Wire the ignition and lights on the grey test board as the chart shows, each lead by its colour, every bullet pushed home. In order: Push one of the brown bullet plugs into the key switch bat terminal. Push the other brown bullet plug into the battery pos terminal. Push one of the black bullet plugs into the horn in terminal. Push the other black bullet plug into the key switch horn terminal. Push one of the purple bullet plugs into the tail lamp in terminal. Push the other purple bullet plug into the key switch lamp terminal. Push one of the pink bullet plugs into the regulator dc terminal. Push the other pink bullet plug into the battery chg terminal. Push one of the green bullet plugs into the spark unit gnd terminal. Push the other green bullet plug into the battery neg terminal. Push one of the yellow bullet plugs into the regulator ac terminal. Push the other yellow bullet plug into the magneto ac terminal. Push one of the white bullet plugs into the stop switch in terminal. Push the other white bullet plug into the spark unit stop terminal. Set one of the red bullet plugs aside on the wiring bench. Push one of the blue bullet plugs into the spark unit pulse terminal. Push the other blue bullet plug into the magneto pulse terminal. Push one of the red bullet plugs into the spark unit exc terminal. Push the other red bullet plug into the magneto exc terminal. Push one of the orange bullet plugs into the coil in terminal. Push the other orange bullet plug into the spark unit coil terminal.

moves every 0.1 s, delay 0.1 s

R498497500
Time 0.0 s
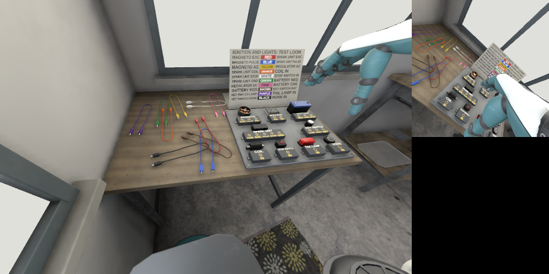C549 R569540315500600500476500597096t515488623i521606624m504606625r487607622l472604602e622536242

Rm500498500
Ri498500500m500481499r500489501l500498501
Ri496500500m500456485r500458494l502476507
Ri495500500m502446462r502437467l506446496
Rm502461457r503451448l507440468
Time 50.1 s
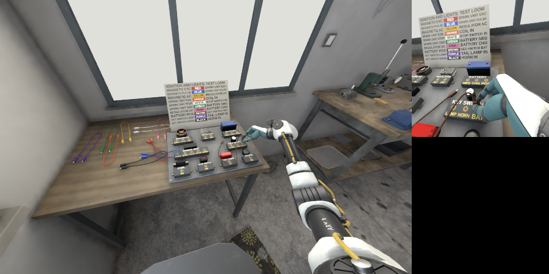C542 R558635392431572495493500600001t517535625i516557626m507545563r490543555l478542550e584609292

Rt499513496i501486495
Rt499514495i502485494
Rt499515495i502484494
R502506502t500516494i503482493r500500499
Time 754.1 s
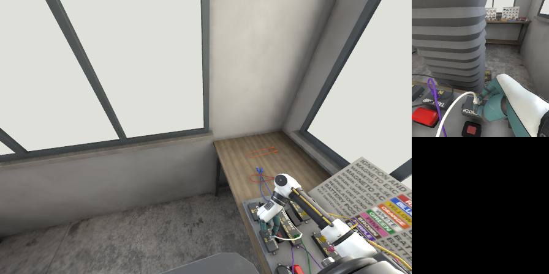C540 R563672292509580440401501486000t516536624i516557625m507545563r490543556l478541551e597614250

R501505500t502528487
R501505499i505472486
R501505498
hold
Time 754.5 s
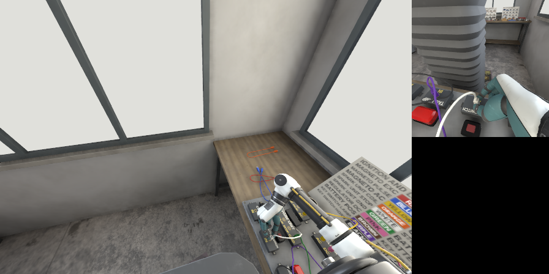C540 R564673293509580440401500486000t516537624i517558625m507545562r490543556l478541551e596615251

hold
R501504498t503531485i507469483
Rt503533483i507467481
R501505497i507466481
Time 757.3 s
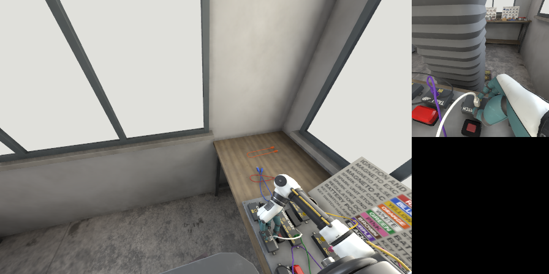C540 R564674292509580440401501486011t515529624i515566625m507544568r490540559l479539554e596615250

R499498500r500501504l500500502
R499496502m500500502r500501504
R499493504501500500500m500501502r500500502l500500502
R499488509502500500500r500499501
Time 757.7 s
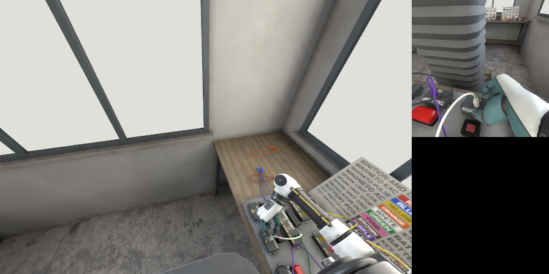C540 R564673293509580440401501486011t515528624i515566625m506541571r490541564l478539557e596615251

R499482515504501500500r500499501l501500502
R500477523507501501500m500501501
R502474528511502502500m500501501r500500501l500500501
R505473534516502502500m500501501
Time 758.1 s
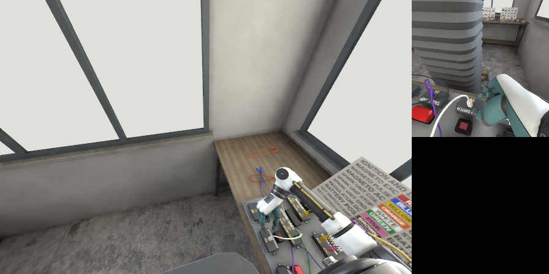C540 R564667299508583444401501487011t515528624i515566625m506542573r490540565l479539559e598612254

R510475539520502503500
R516480546523501503500
R521486549526501503500
R527492551527500503500
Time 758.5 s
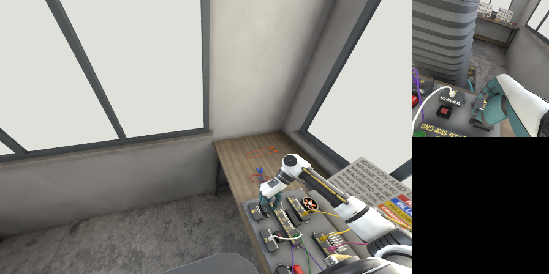C540 R567657316504594466401500489012t515528624i515566625m506543574r490541566l478539560e605600260

R531496549527500503500
R534500546527499503500
R536501542526499503500
R534503535522498502500
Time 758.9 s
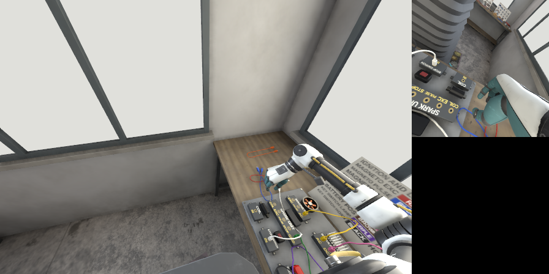C540 R579656338500600502401500489012t515528624i515566625m506543574r490541566l478539560e608593263

R529503527518499502500
R522504519513499501500
R516502512509499501500
R508501505505499500500
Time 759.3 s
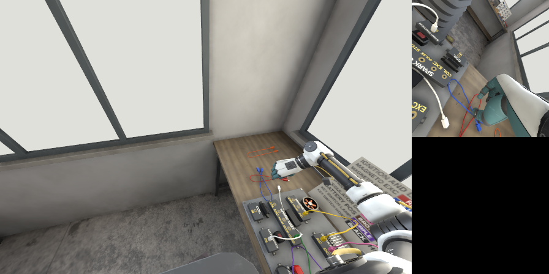C540 R591657351496596526401500487012t515528624i515566625m506543574r490541566l478539560e606594265

R503499500
hold
hold
R502503495503504500500
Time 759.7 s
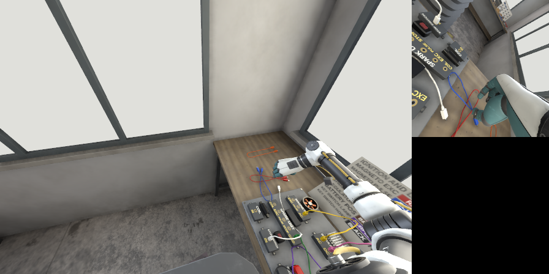C540 R593657354495595530401500486012t515528624i515566625m506543574r490541566l478539560e605595267

R505510494505509500500
R510520491508517499500
R513528490511522499500
R514532489513525498500
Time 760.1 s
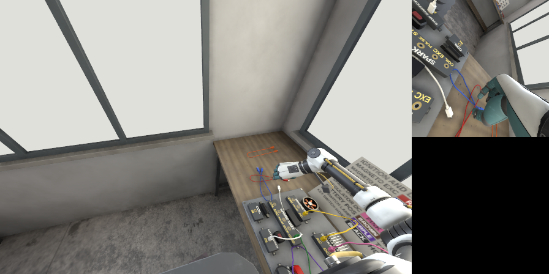C540 R596663353501593537400500501012t515528624i515566625m506543574r490541566l478539560e609592262

R514533490513525498500
R510528491510520498500
R507521494507513498500
R503515497
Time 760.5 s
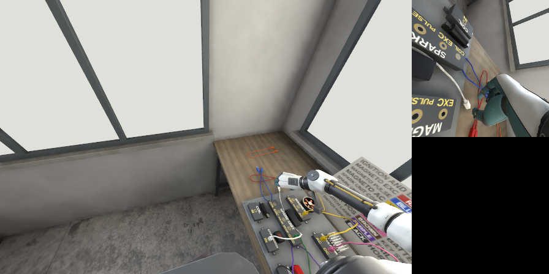C540 R601676351515587548404500530012t515528624i515566625m506543574r490541566l478539560e612588254

R501511499
R499509499
R499508499
R499506498
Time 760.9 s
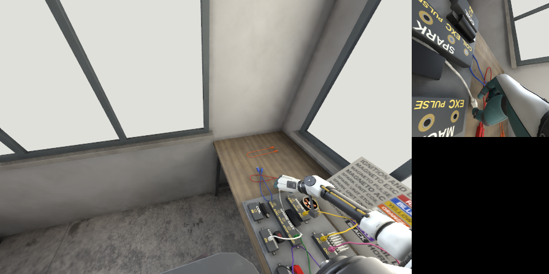C540 R602681351517586549405500532012t515528624i515566625m506543574r490541566l478539560e610595251

R500503498500501500500
hold
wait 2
Rt500504500i500496500
hold
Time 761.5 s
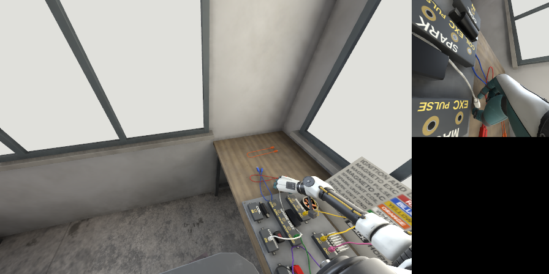C540 R602682351517586549406500533012t515528624i515566625m506543574r490541566l478539560e608598251

Rt500504500i500495500
Rt500504500i500495500
Rt500504500i500495500
Rt500504500i500495500
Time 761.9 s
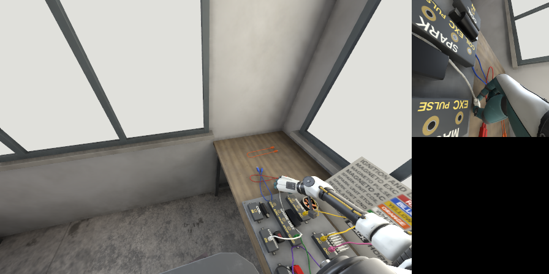C540 R602682351517586549406500533004t515533624i515560626m506543574r490541566l478539560e608598251

Rt500501499i500498499
Rt501506498i501493497m500500499r500500499l501501499
Rt501512496i502488495m500500497r500500497l501500497
Rt501514495i502487495l501500497
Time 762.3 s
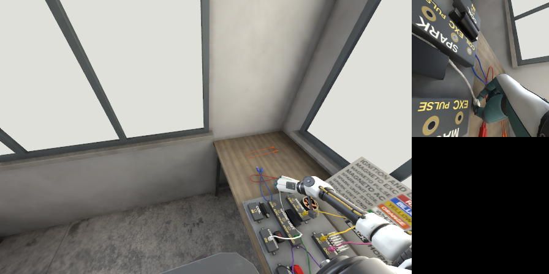C540 R602682351517586549406500533002t515534624i516558625m506543574r490541566l479539559e608598251

Ri502488496m500500497r500500497
Rm500500497r500500497l501500497
Rm500500497
Rm500500497r500500497l500500498
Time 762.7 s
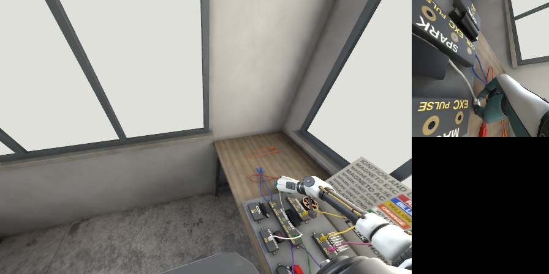C540 R602682351517586549406500533000t515535623i516557625m506544570r490540562l479539556e608598251

Rt502512496m500500497r500500497l500500498
Rt502514495i503485494m500500497l500501498
R499497497t502516495i503484494m500500497r499501498
R499494497t502517494m500500497l500501499
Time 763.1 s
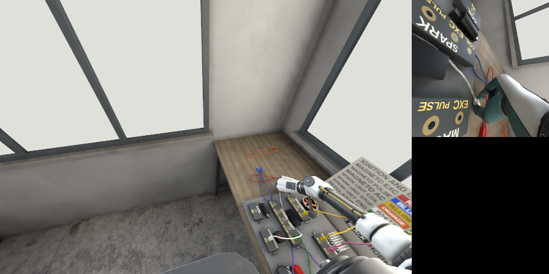C540 R602682351517586549406500533000t515535624i517557625m507544566r491540558l479540553e608598251

R499489498499500499500i502484493m500501498r500501499l500501499
R499484499498499500500r500501499l500501499
R498477501495497501500m500501499r500501499
R495471502492495502500
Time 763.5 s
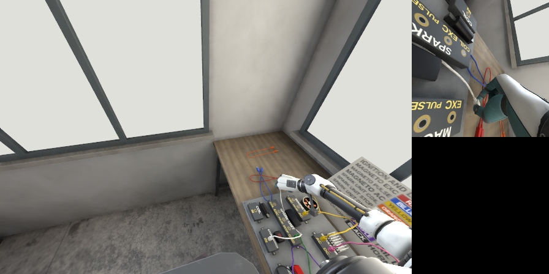C540 R601679351516587547405500532000t515535624i516557625m507545563r490542557l478541551e610595252

R492465503488492503500
R488461500484491504500
R486460496480490504500
R483460490477490504500
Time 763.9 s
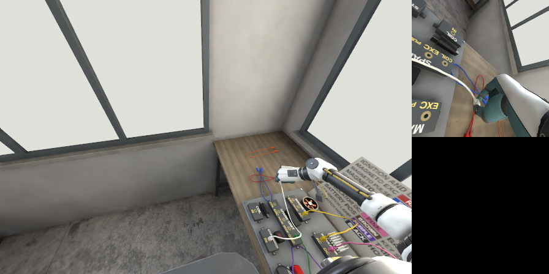C540 R597666352507595532402500521001t515535624i516557625m507545563r490542556l478541551e611589258

R481465481475492504500
R481470473475493503500
R483477466475495502500
R485483461475496502500
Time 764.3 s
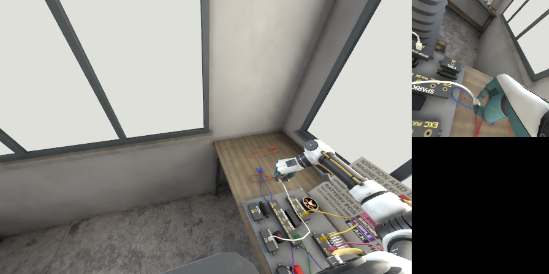C540 R590653345500600500400500510001t515535624i516557625m507545563r490542556l478541551e608591265

R489492457475498501500
R493498455476499501500
R497505454479501501500
R500509455482502501500
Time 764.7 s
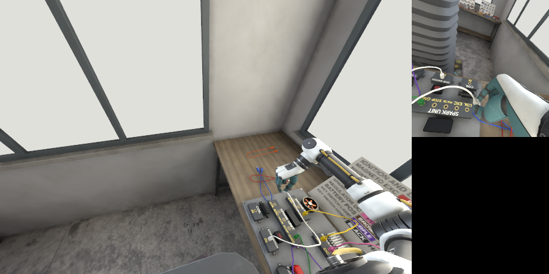C540 R586651328498594467400500507001t515535624i516557625m507545563r490542556l478541551e607592265

R504514455485502501500
R506517458487502501500
R507518462489503501500
R506519466491503501500
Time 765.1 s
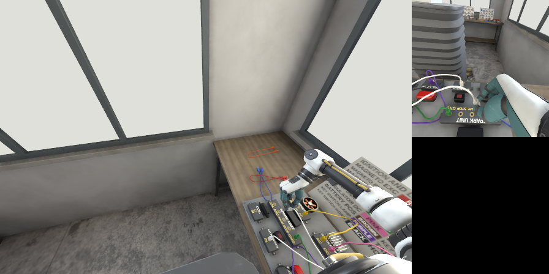C540 R587656311495585448400500510001t515535624i516557625m507545563r490542556l478541551e610590260

R505520472494502500500
R504521478496501500500
R502518487
R501514493499500500500
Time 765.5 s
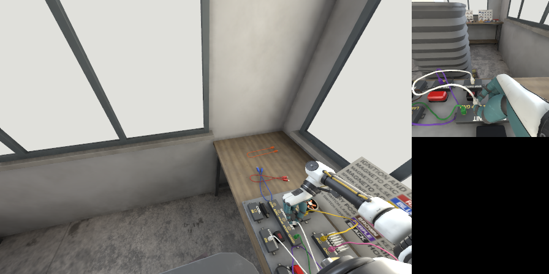C540 R589665302492580441401500512001t515535624i516557625m507545563r490542556l478541551e610592257

R500509496
R499506496
R499503497
hold
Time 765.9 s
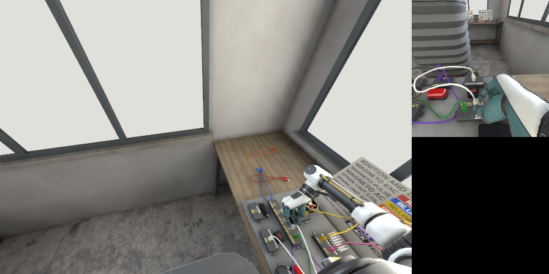C540 R589669301492580440401499512001t515535624i516557625m507545563r490542556l478541551e607597256

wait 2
R499500497
R499502496
R499504496
R499504496
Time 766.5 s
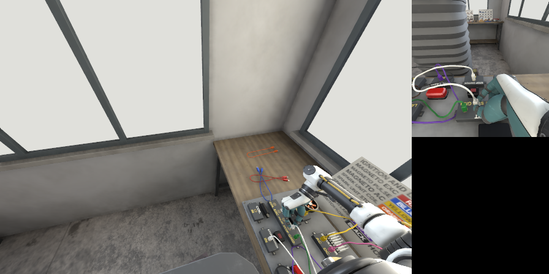C540 R589669301492580440401499512001t515535624i516557625m507545563r490542556l478541551e607598256

R499503496
R499502497
hold
hold
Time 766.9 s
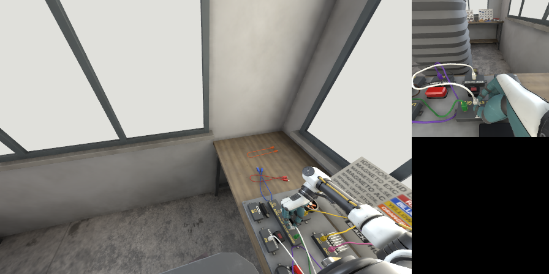C540 R589671301492580440401500512001t515535624i516557625m507545563r490542556l478541551e606600256

hold
hold
R499500497
hold
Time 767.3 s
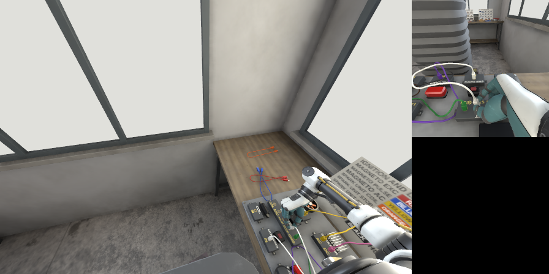C540 R589671301492580440401500512001t515535624i516557625m507545563r490542556l478541551e606600256

R499501497
hold
hold
hold
